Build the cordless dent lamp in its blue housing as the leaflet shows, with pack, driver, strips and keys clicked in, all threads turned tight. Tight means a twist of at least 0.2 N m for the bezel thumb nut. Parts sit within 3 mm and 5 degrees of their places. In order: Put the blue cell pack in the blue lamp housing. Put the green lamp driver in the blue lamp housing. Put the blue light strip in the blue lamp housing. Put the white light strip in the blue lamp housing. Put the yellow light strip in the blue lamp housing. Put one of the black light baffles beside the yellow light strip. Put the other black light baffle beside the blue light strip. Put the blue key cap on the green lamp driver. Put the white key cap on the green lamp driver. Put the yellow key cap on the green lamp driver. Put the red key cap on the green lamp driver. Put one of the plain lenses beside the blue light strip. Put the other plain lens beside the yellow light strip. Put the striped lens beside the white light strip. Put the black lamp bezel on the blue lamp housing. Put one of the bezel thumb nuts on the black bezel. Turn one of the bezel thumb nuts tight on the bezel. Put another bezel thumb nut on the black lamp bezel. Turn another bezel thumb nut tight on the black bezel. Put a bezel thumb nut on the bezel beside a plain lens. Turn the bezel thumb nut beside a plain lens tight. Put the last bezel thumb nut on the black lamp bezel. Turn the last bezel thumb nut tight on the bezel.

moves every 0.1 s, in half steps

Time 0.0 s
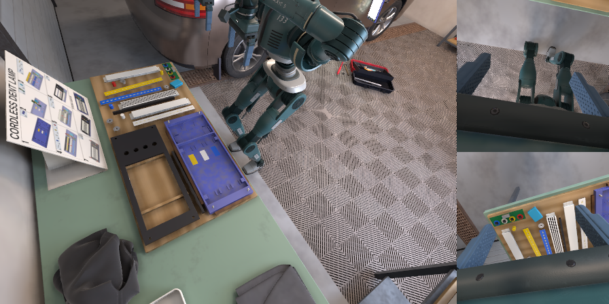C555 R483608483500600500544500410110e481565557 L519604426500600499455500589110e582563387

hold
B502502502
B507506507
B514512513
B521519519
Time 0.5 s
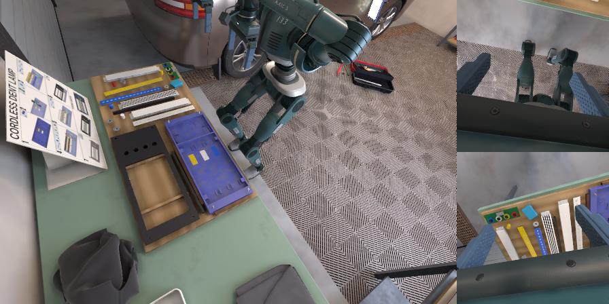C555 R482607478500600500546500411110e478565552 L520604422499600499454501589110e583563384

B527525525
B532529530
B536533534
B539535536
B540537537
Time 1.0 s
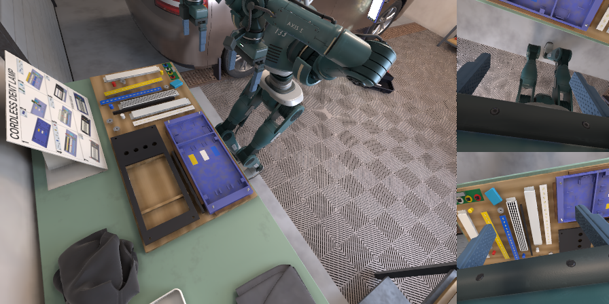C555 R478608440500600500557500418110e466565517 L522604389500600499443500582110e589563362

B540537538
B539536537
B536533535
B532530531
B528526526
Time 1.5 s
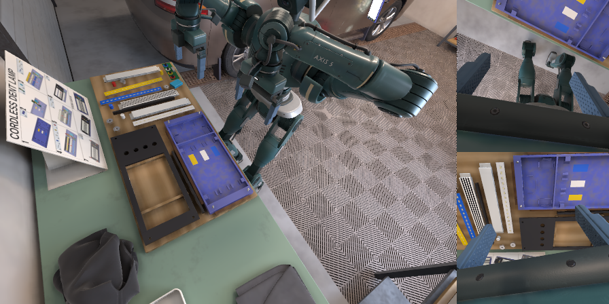C555 R479608401500600500567500426110e457565475 L529604356500600499432500574110e599563338

B523520521
B516514515
B509508509
hold
hold
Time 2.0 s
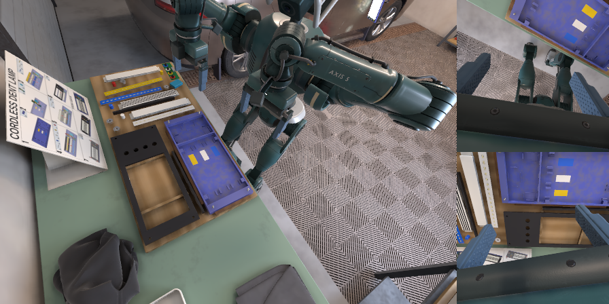C555 R480608389500600500570500429110e455565459 L532604346500600499430500571110e604563329

hold
hold
hold
hold
hold
R494502513500506500500 L512504491
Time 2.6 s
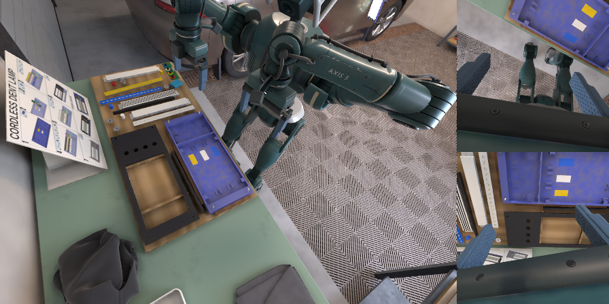C555 R480608390500600500570500429110e455565459 L532604347500600499430500571110e604563329

R489506529500514500493 L528508477
R483512555500528500500 L550512458
R474518576500540500490 L568516443
R467520592500546500500 L578518435
R464522600500550500494e489520606 L581520433e579548502
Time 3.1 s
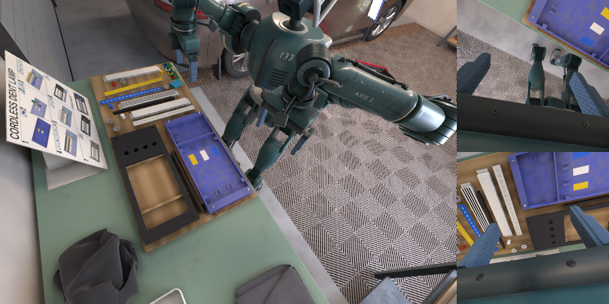C555 R475611406500600499547500412097e451568476 L546608335499600499430500571110e618572327

R465522603501552498500 L581520433e576548507
R465522603503552499494 L582520431e569550510
R463522602502550501500 L582520431
R463522602502552501494 L582520431
R465522603501552498500 L582518431
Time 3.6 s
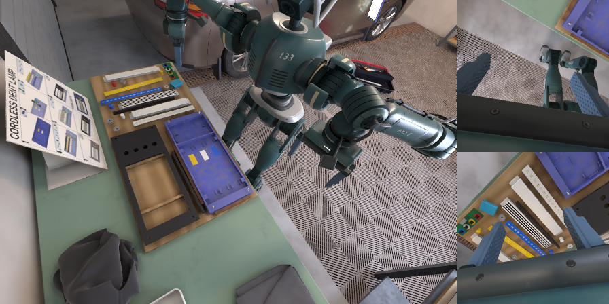C555 R466617433500600499501499400079e452579506 L568613316499600500430500571110e637586329

R463522602501552498494 L582518431
R462524604503552499500 L581520433498500499500
R466522597502548501494 L574518437
R478514566502532501500 L546512460
R487506532502516501500 L518504483
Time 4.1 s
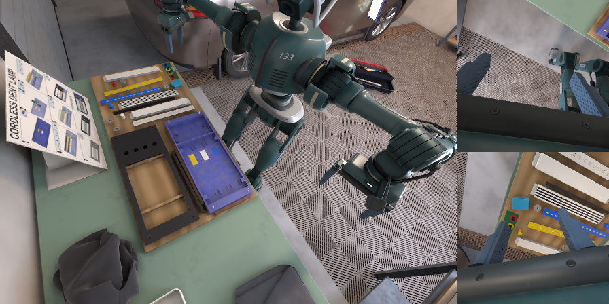C555 R458623458500600499459499409067e460598527 L587618301499600500430500571110e646596333

R491502515503508499500 L504500493
R494502513503506499500 L503500495
R496502514502506501500 L504500498
R494502513500506500500 L504500498
R494504513500506500500 L502500497
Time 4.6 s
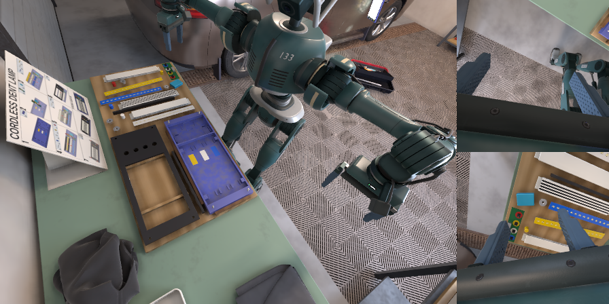C555 R456623462500600500453500412067e462601529 L588618299500600499430500571110e646596333

R495504511500506500500 L502500497
R496504510500506500500 L504502498
R495504511498506499500 L505502496
R496502514500506500500
R495502516502508501500 L504500498
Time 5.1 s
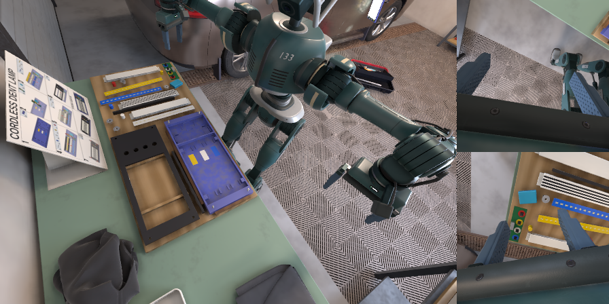C555 R455624465500600500448500415067e464604531 L589619298500600499430500571110e646597333

R494502513502508501500 L505500496
R494504513500506500500e516490517 Le499500502
R494504513500506500497e517490518 L502502497e499500502
R493520524500510500500 L504502498e502500504
R489542533500518500500 Le502498504
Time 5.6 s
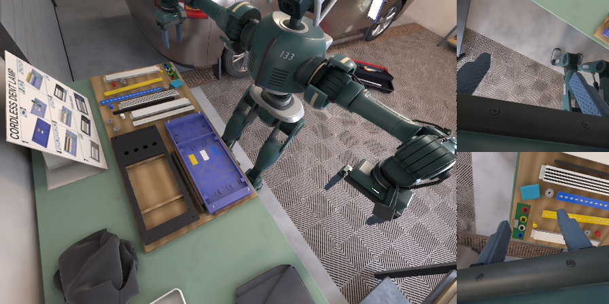C555 R454627470500600500442500419064e469603536 L590619298500600499430500571110e647597334

R489554529500516500500
R495560516
R498560503
R500558500
R500558500
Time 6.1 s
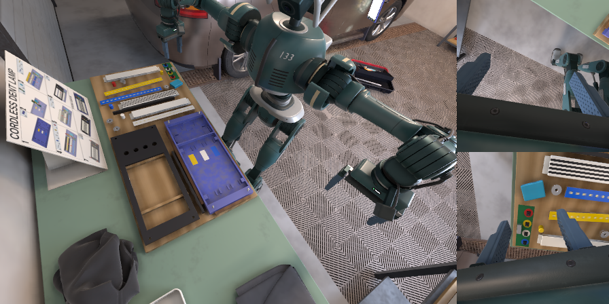C555 R452642474500600500436500423064e477605542 L590619297500600499430500571110e647596334

R500558500
R500558500
R500556500
R500558500
R500558500
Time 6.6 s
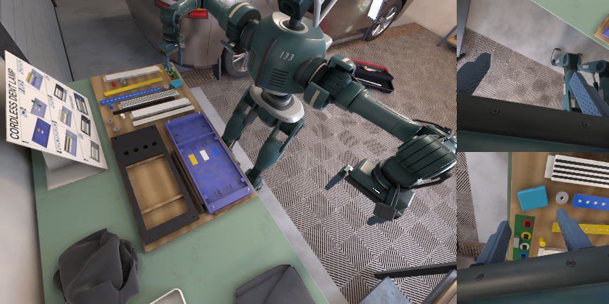C555 R452658473500600500436500423064e479604543 L590619298500600499430500571110e647596334

R500558500
R500556500
R500550500
R500542500
R500528500
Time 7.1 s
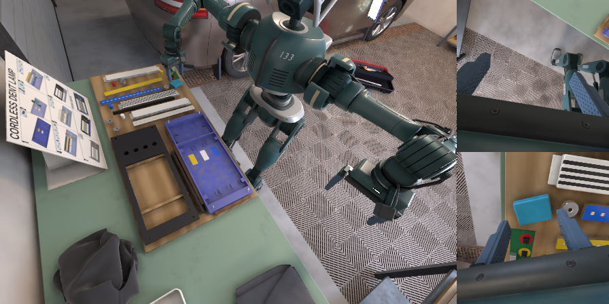C555 R452672474501600500436500423064e478603542 L590619298500600499430500571110e647596334

R500512500
hold
R500500500
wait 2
R500512500
R502524501
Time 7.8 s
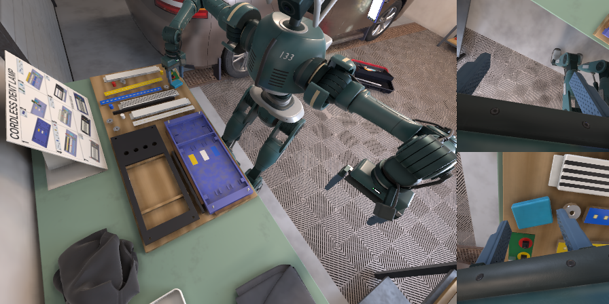C555 R452675473500600500436500423064e477603542 L590619298500600499430500571110e647596334

R502528501
R499526502501502503500
R500518500
R500510500
hold
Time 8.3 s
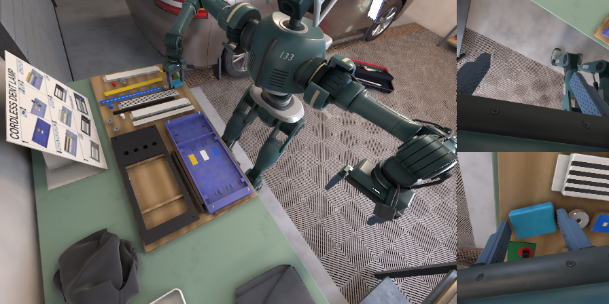C555 R453680474499600500436500423064e476603541 L590619298500600499430500571110e647596334

hold
R500500500500500500460
R500500500500500500460
R500500500500500500460
R500500500500500500490
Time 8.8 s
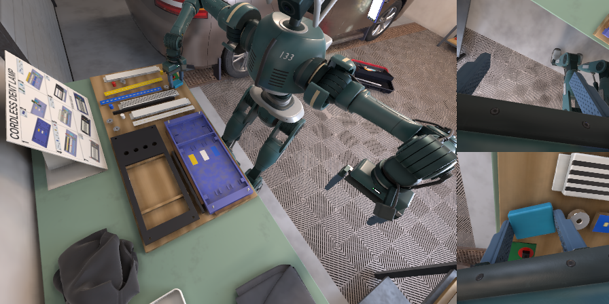C555 R453680474499600500436500423055e476603541 L590619298500600499430500571110e647596334

R500500500500500500490
R500500500500500500490
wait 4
R500484500
R500464500
R501446498
R502438492e506508506
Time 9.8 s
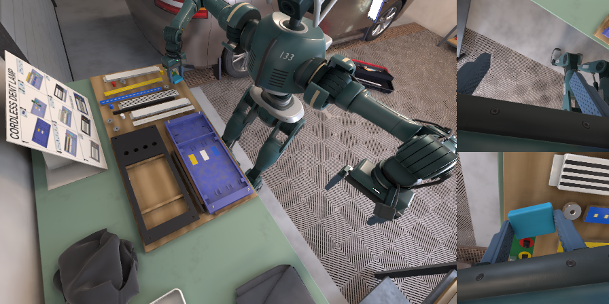C555 R453674474499600500436500423055e478602542 L590619298500600499430500571110e647596334

R510442473500504500500
R517454449501508498500
R525476421501510498500
R532492402500514500500
R536500395500516500500
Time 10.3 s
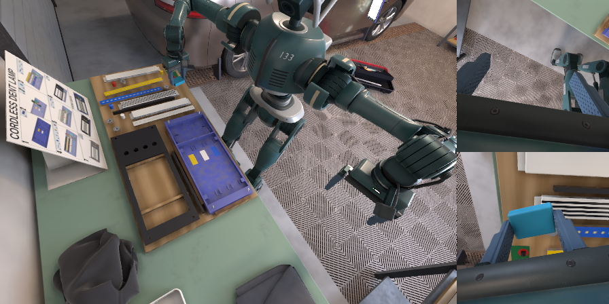C555 R459664455500600501429500430055e465604532 L590619298500600499430500571110e647597334

R537500394498516499500
R536500393498516499500
R534500394497516501500e439498382
R536500395499516502500
R536498395500516500500
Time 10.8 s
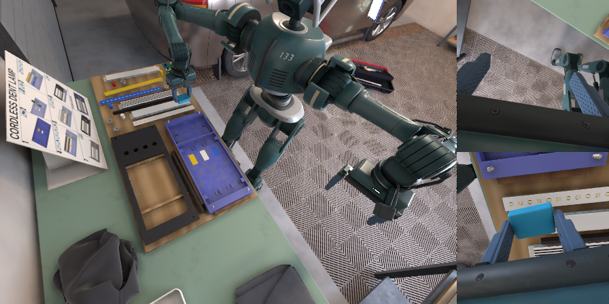C555 R468664426500600501419500441055e446605500 L590619298500600499430500571110e647597334

R536500395498516499500
R533504401498514499500
R527522422499512502500
R517540445499508502500
R508546472
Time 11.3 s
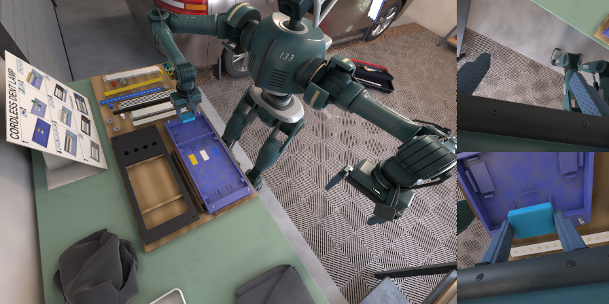C555 R475670405500600501413500450055e442608473 L590619297500600499430500571110e647597334

R502538492498502499500
R500524500
hold
hold
R499500502
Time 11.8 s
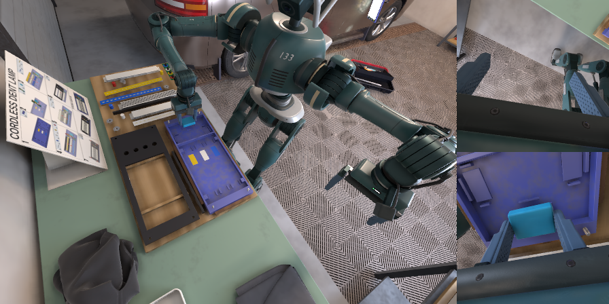C555 R475674405500600500413500451055e442611472 L590619298500600499430500571110e647597334

hold
hold
hold
R500504500
R499508502
R499512502
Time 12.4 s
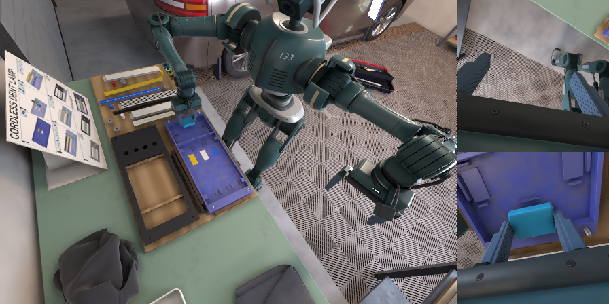C555 R475676405500600500413500451055e442611472 L590619298500600499430500571110e647597334

R500516500
R500516500
R500512500
R500506500
hold
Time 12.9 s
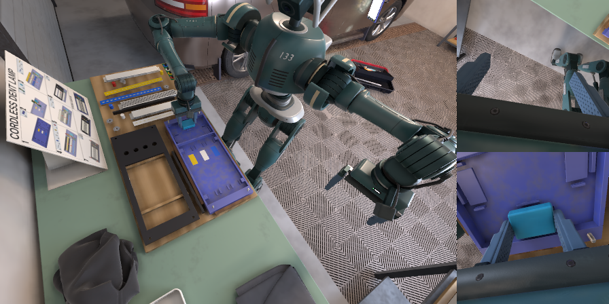C555 R475679405500600500413500451055e442613472 L590619298500600499430500571110e647597334

R502502497
R503502495
R501502498
R500502500
R499506502
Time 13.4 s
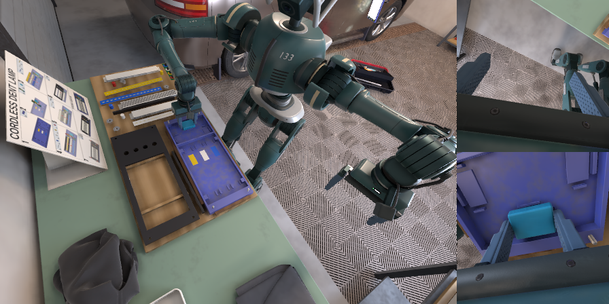C555 R475679405500600500413500451055e443613471 L590619298500600499430500571110e647597334

R499512502e500498500
R499518502
R499524502
R499526502
R500522500
R500512500
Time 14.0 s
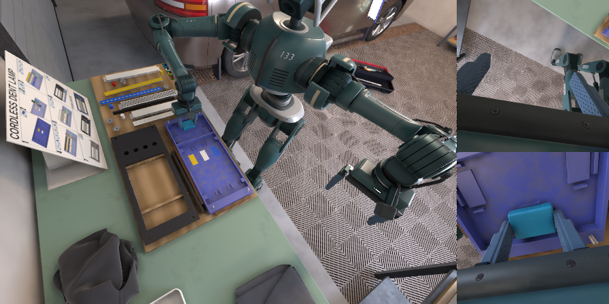C555 R475680405500600500413500451055e443613471 L590619298500600499430500571110e647596334

R499502502
R500498500
R500494500
hold
hold
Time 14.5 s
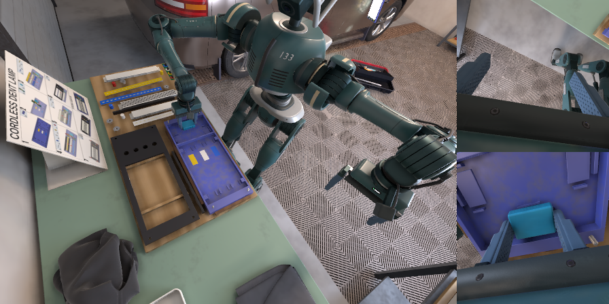C555 R475679405500600500413500451055e443612471 L590619298500600499430500571110e647597334

hold
R500496500498500499511
hold
hold
hold
hold
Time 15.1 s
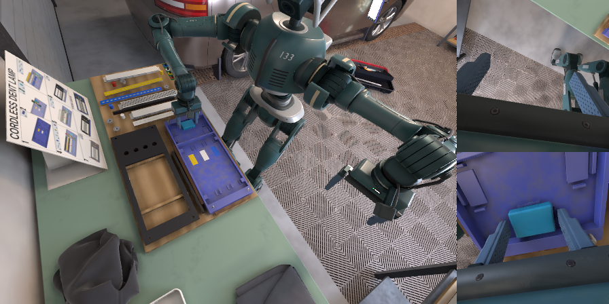C555 R475679405500600499413500451066e442612472 L590619298500600499430500571110e647596334

hold
R500486500
R500468500
R501450503
R499442509500496500500
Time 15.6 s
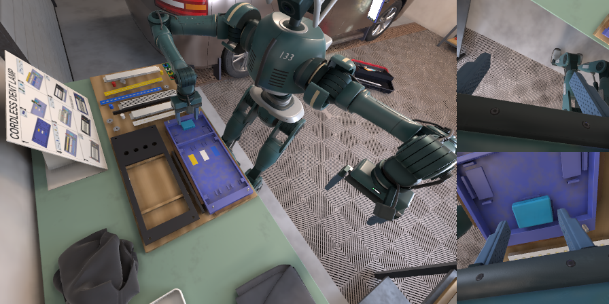C555 R475671405500600499413500451066e442610472 L590619298500600499430500571110e647596334

R491448525500488500500
R483464546503478499496
R475482571503466499500
R471496590500458500497
R467502599500454500500
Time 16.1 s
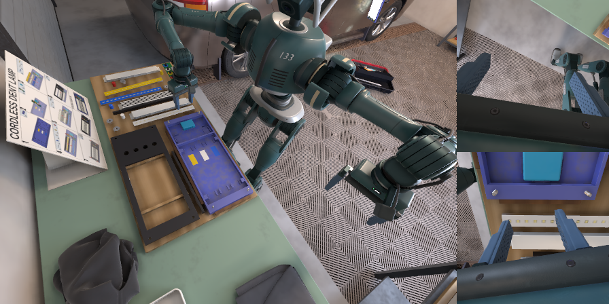C555 R469664423500600499430500428059e443606490 L590619298500600499430500571110e647596334

R466500601500454500500
R466500601500454500500
R468500602502454501495
R467502599503454499500
R467502599501452498497
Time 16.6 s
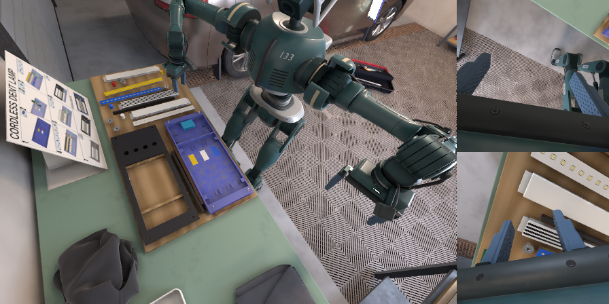C555 R460664450500600500467500406051e456605522 L590619298500600499430500571110e647596334

R466500601500452500500
R466500601502452501500e588496587
R467500599502452501500e589502573 Le499504497
R467500599500452500495e589502562
R466500601500454500500e586498551
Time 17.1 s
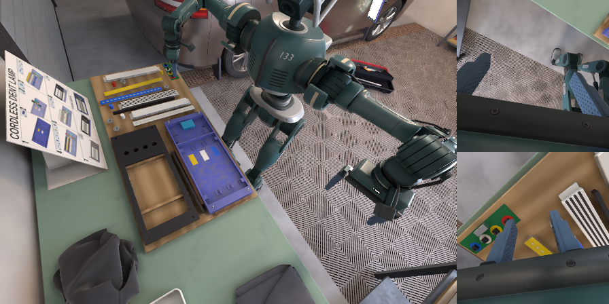C555 R453664474500600499506499400046e481604544 L590619298500600499430500571110e647597334

R468502602502454501497e579498539
R468500598502454501500e569498529
R468504593502456501500e557496521
R475518574502464501500e538496511
R483534551502474501500e519500507
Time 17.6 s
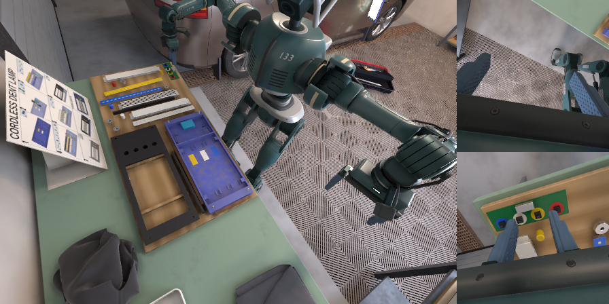C555 R445667501500600500546500411043e498603552 L590619298500600499430500571110e647597334

R490540524
R496536507500496500500
R499522502 L500502500
R500508500
hold
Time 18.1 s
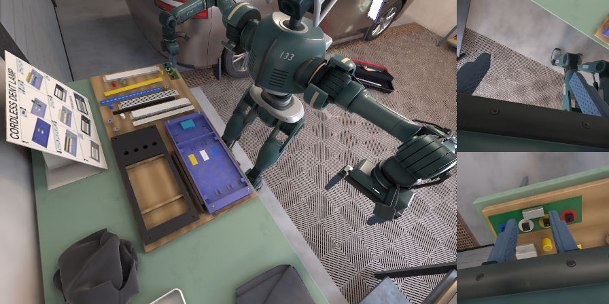C555 R444673503500600500549500413043e499603552 L590619298500600499430500571110e647597334

hold
hold
R500512500
R498526499
R498532499
R500530500502500501500
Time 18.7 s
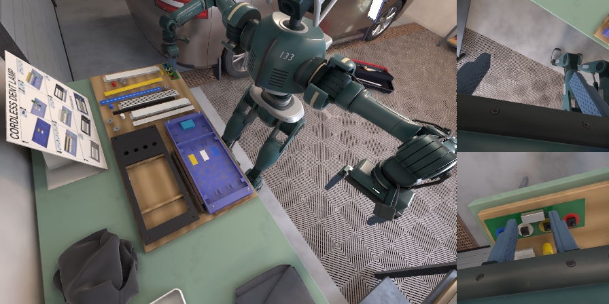C555 R443678502500600500549500413043e497603551 L590619298500600499430500571110e647597334

R500520500
R500510500
R500504500
hold
hold
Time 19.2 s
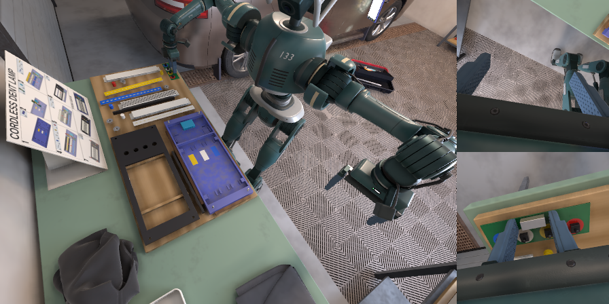C555 R444681503500600501549501413043e496603551 L590619298500600499430500571110e647597334

R500500500500500500460
R500500500500500500460
R500500500500500500462
hold
hold
hold
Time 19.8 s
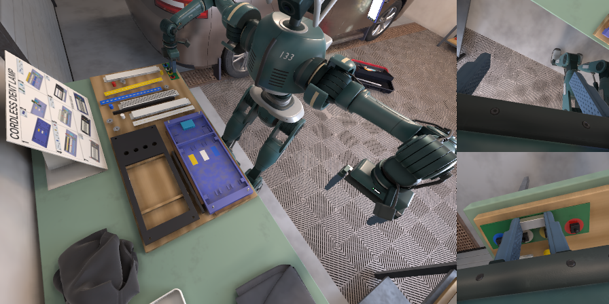C555 R444681503500600501549501413031e496603551 L590619298500600499430500571110e647597334

R500482500
R500464500e513506506
R500446500
R502436497500502500500
R509436482498508499500
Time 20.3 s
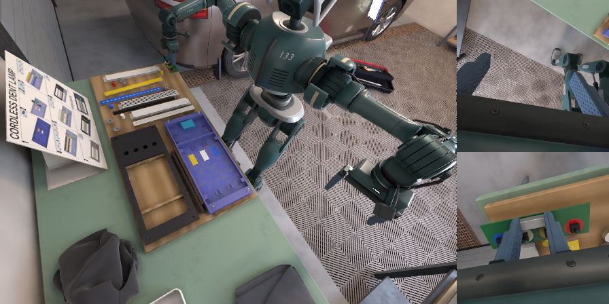C555 R444668502499600500548501412031e499603552 L590619298500600499430500571110e647597334

R514444462498514499500
R524466435500524500500e469508490
R530488413501534498500
R534500403501538498500
R537502401500540500500
